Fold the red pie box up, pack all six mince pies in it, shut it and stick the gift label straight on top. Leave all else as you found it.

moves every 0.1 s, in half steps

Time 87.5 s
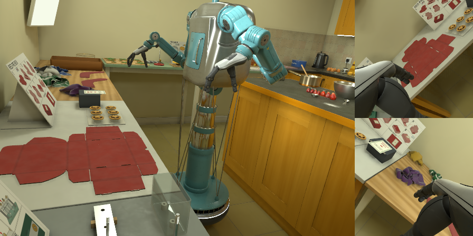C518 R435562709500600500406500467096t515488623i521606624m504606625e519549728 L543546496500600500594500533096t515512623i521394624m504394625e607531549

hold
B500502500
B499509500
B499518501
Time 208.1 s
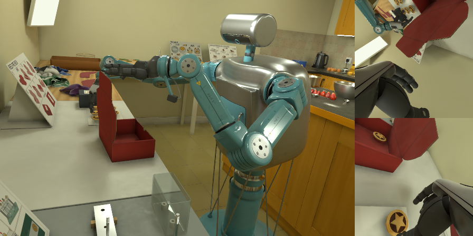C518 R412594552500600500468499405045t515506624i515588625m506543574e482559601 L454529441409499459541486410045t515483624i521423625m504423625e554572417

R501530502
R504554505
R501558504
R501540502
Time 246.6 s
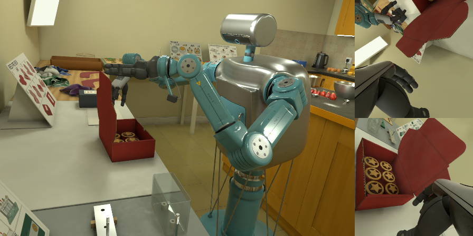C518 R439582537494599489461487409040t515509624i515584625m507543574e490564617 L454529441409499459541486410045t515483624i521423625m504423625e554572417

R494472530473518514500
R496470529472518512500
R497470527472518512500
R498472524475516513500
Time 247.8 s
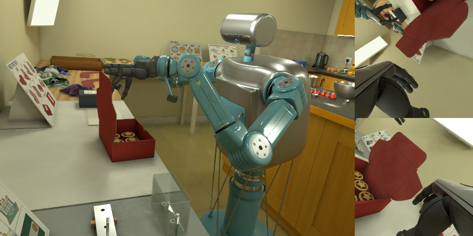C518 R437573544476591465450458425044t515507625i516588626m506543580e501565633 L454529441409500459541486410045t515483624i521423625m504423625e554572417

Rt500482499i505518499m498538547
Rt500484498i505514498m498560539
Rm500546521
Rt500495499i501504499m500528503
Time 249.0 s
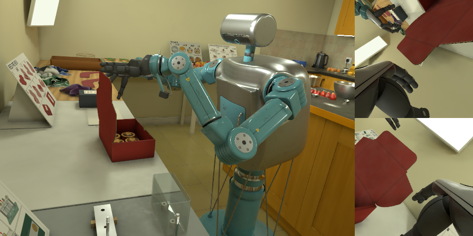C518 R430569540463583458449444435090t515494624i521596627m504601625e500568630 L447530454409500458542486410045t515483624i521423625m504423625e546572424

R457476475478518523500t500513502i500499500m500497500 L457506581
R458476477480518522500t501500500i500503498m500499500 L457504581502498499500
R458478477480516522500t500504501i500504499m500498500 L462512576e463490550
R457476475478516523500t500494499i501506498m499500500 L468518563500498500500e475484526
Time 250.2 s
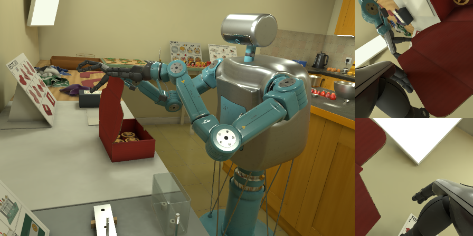C518 R408557528427547450461412473089t515494624i521596627m504599625e499590601 L447539479410499456543489411045t515483624i517425625m504423625e539575436

L520564508i504498501
L517572505i506498501
L514562503i506499500
L515548505i505500500
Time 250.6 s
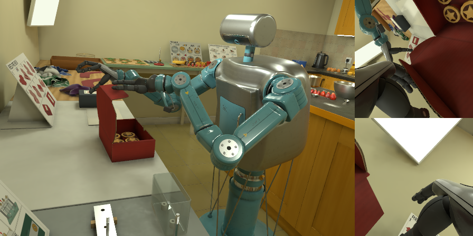C518 R408557528427547450461412473089t515494624i521596627m504599625e499591601 L451551481410501456543487411046t515484624i522422626m504423625e544583436

L507548502
L496552495
L488552490
L484548486
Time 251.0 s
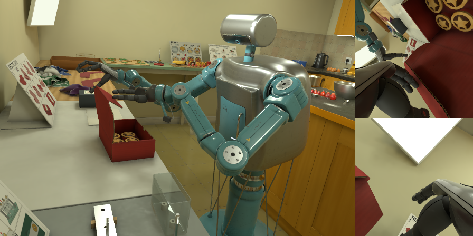C518 R408557528427547450461412473089t515494624i521596627m504599625e499591601 L451559480410500456544487411045t515484624i523424625m504423625e548588437

L505506490
L530462494i501499500
L537436484
L531434469
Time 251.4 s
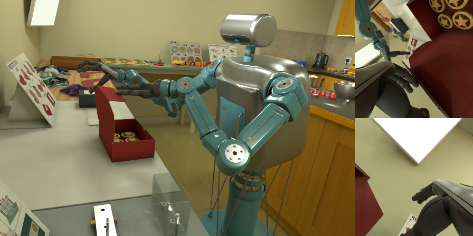C518 R408557528427547450461412473089t515494624i521596627m504599625e499591601 L456551478410500456544486411046t515484624i524423626m504423625e548585434

L527436458i499500500
L522440456i498501500
L513462472
L505486490
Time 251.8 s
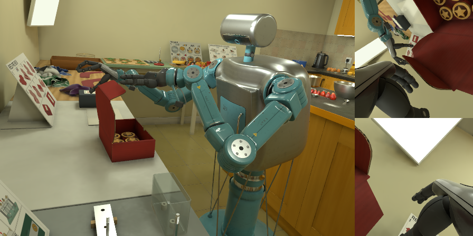C518 R408557528427547450461412473089t515494624i521596627m504599625e499591601 L460542471410500456544486411046t515484624i522423625m504423625e548578427

Li499500500
hold
hold
R500500477 L506500494515494501500t500506500i500494500m500494500
R497500456 L510500488529486502500t500511500i500488500m500489500
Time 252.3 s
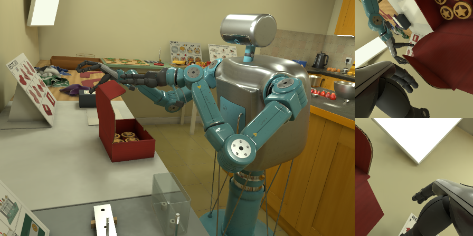C518 R408557526427547450461412473089t515494624i521596627m504599625e498591599 L460541470411502454545489411047t515484624i521422626m504422625e548579427

R498500465 L513500483535482502500t500516500i500484500m500484500
R500500487 L513500483537482502500t500518500i500483500m500483500
L515500484537482502500i500488500
L515500484536484500500
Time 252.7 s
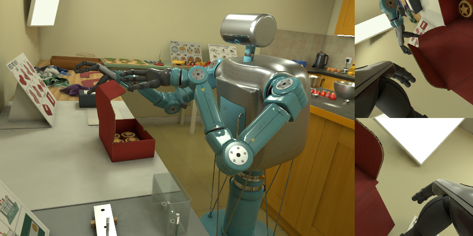C518 R407557522427547450461412473089t515494624i521596627m504599625e498591595 L464542466417514445556513418086t515504624i521402626m504403625e549585433

L515500482534484500500e498526537
L513500483535482502500e499526539
L513500483535482502500e498516529
L512500481535482502500e496502508
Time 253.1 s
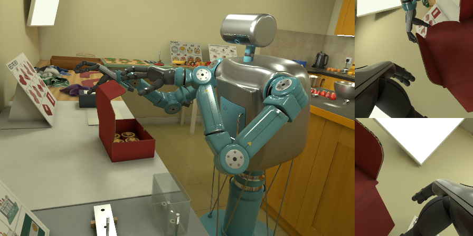C518 R407557522427547450461412473089t515494624i521596627m504599625e498591595 L467542462424528441565533432090t515506624i521401626m504401625e548590440

L510502481537482502500e496496499
L506502481536482500500e496490495
L504500482534484500500e495490498
L503502480535484502500e495492493
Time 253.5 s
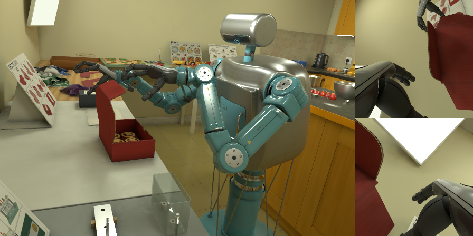C518 R407557522427547450461412473089t515494624i521596627m504599625e498591595 L469543458431543442572549451090t515506624i521401626m504401625e548589439

L500506477536486504500e502502499
L496510472534488507500e509514507
L492514467533492514500e525528510
L486520461533496520500e536538506
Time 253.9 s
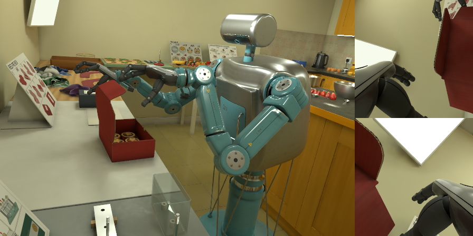C518 R407557522427547450461412473089t515494624i521596627m504599625e498591595 L468545453433553449572564472090t515506624i521401626m504401625e550591440

L476524458532496523500e539538509
L469528456532496523500
L467528457532498523500e534528511
L465530457532498523500e529520498
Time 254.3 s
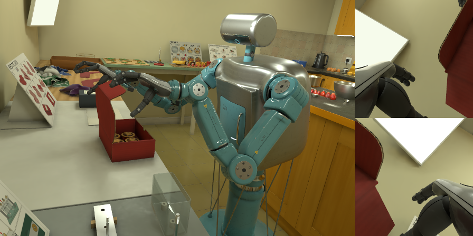C518 R407557522427547450461412473089t515494624i521596627m504599625e498591595 L462551444425553460561579491090t515506624i521401626m504401625e557598442

L465528455532498523500e523518504
L462528461532498523500e514514510
L455524480526498520500e498504511
L449520499520498514500e484494510
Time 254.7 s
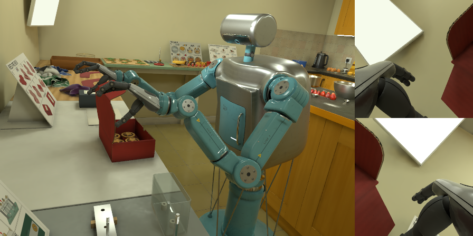C518 R407557522427547450461412473089t515494624i521596627m504599625e498591595 L453556437418548470548587510090t515506624i521401626m504401625e560601443

L463510505511498507500e484492508
hold
hold
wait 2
L500500500
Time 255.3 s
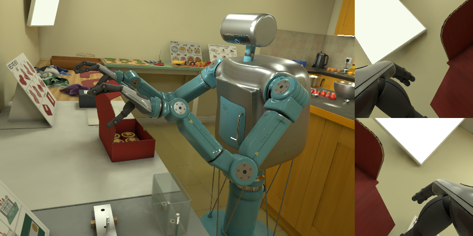C518 R407557522427547450461412473089t515494624i521596627m504599625e498591595 L449558438416547472545588515090t515506624i521401626m504401625e558600444

hold
L500498500
hold
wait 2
R503500490 L495500508
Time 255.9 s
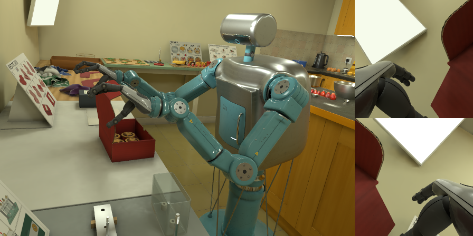C518 R407557522427547450461412473089t515494624i521596627m504599625e498591595 L449557438416547472545588515090t515506624i521401626m504401625e558600444

R506500481500502500500 L487500517e491494499
R506500476 L484500521500502500500e489492498
R510500480 L488500519e490494497
R522498490 L504498524e500498494
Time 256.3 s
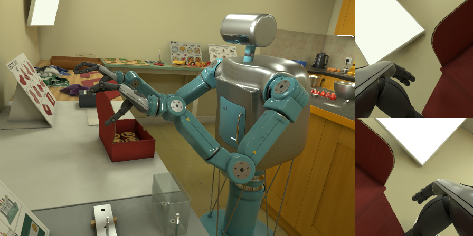C518 R409557517427547451461412474089t515494624i521596627m504599625e498593590 L446557441416547473545588514090t515506624i521401626m504401625e555599444

R536498500 L521498529e510500486
R546498503t503500500 L529498534e513506495
R546498498 L528498537t506499501e512510509
R545500490t509501501 L522498543503500501500t509499501e504508511
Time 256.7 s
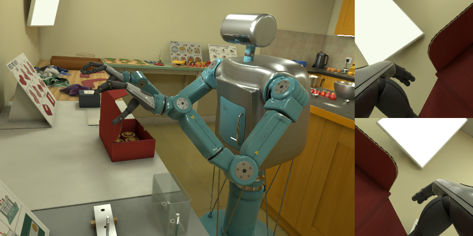C518 R416557519427547451461412473089t508493623i521596627m504599625e502596592 L451557446416547472545588513091t507507623i521401626m504401625e558599442

R546498481t511501501 L515498548t512498502e496502506
R540500475t511501501 L509498548t511498501e489496504
R533502469 L500500547t508498501e484490504
R529502464t506501500 L490500544e479488506
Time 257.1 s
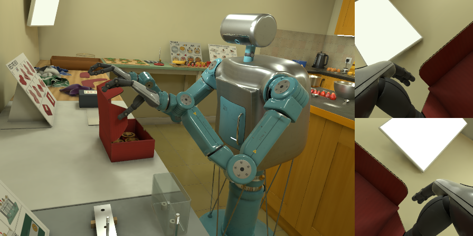C518 R424556515427547451461412473089t516494624i521596627m504599625e506600588 L453557455416547473545588514090t517505625i521401626m504401625e557598442

R525502463499498498500 L487502541502502499500e480490509
R522508479504488494500t502501500 L498508529502512493500t502500500
R522512496509476488500t500500501i500506498 L513514519503524486500t500501500
R525518506510468486500t498499500i500504498 L521520516504532482500t499500500i500501500
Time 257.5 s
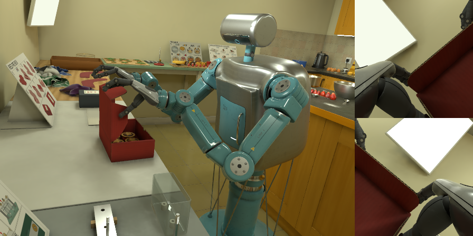C518 R430558510433552447460414467087t517496625i521596627m504599625e505599590 L453558463417551481550586511089t517504625i521401626m504401625e556596440

R527524505512466487500t498501500i500503498m500498500 L521522516504534482500t499499499i500502499m500501500
R530528506512466487500 L521526518502532482500t500498500i500501500m500502500
R530530506512468487500t501502499m500497500 L525528521502532482500t501494501i500503501m500504500
R527532505511470490500t502502500 L524534519501530485500t501490501i500506501m500506500
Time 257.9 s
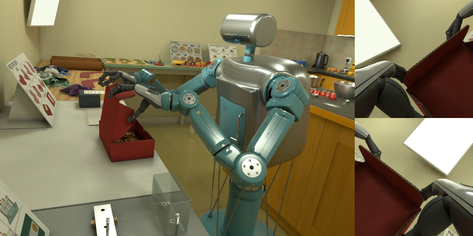C518 R437564511452563438463422450085t513497624i521595627m505598625e500589607 L458564467422563501563578498085t514502625i521402626m504403625e560592429

R525536506510474492500i500507498 L521536518500526487500t502493501i500505501m500504501
R524542506512478491500t502506501i500503499m500497500 L518540515500522487500t502494500i500504500m500503500
R521544505512478491500t502507501i500501500 L516542514499522485500t502495500i500504500
R518544502514476491500t502508501i500498500m500496500 L513542512498524482500t502494500i500505500m500503500
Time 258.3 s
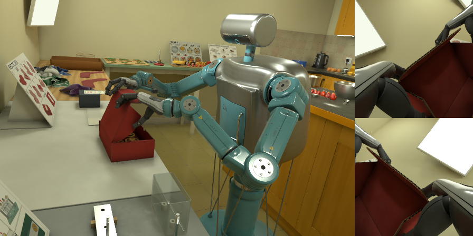C518 R443572512467570437469428438080t513501625i520597627m505595625e498581617 L463572471430570513568572486072t514494625i521408626m504408625e565588421

R515544501518476491500t502508501i500498500 L510540511495524481500t502494500i500505500m500504500
R515540499520476491500t502507500i500496500m500497500e483468506 L510540511493526481500t502495500i500505500m500504500
R513534500521474492500t502506500i500496500m500497500 L509536512492526479500t501495500i500505500m500504500
R510526498521474494500t502505500m500497500 L506526511492526477500t501494500i500505500m500504500e483442470
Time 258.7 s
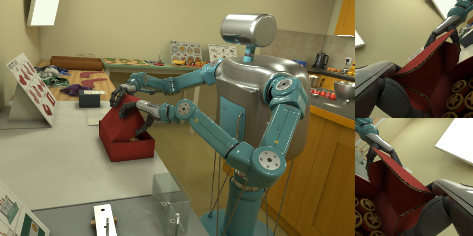C518 R446581513482580443478440423069t514508625i520593627m505591625e495574619 L465581474443580521574560470063t514490625i521412626m504412625e566580414

R509518497523474494500t501502500m500497500 L503520509489526476500i500506500m500504500e477438477
R509514495525474493500t501504500i501498500m500497500 L503518508489526474500t501494499i500507499m500504499
R509512495526474495500t501505500i501497500 L502518510489526476500i501508500
R505508496516484496500t501507500i500497500m500497500 L501514508493516486500t501494499i501508500m500504500
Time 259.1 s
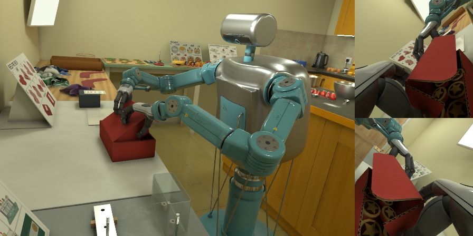C518 R449585513495590456492456411065t514509625i521590627m505588625e490571612 L467584475462589524575545452056t514487625i520415625m504417625e560569411

Ri500497500m500497500 L502506506497506492500t501498499i501503500m500501500
Rt501507500 L501504504499502496500
Rt501507499i500497499m500497500 Lt500501500i501501500m500499500
Rt501507499 L499504504t500501500i501500500
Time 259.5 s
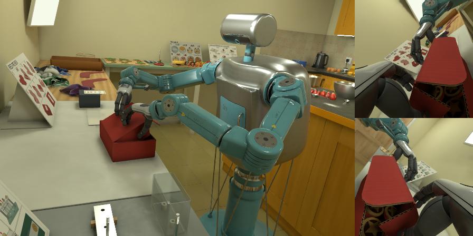C518 R449585513497591458494458410061t514511625i521588627m505585625e489570611 L467585475464590524575543450057t514488624i521415625m504418625e559567411

Rt501508499i500496500m500497500 Lt500501500m500499500
Rt501509499i500495500m500496500 Lt501501500i501499500
Rt501508499m500496499
Rt500505500
